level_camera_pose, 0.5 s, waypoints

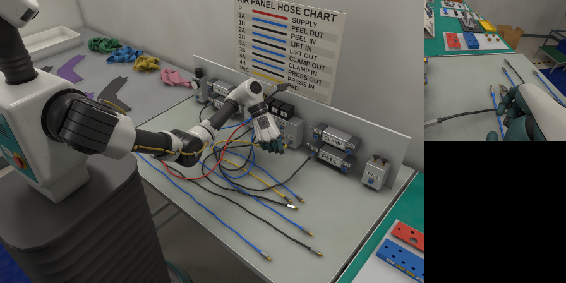R 179 751 870, 39 92 3, 7 0 -100, 14, tips 18 26 106, 17 67 108, 6 43 74, -10 40 66, -22 39 60. Base. Camera 854, -5 63 78, 100 7 0
R545688467539592503507500400014t500500500i500500500m500500500r500500500l500500500 B500500500

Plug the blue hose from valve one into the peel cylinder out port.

R547693457536593499498500400017t499498500i499502500m500499500r500500499l500500499
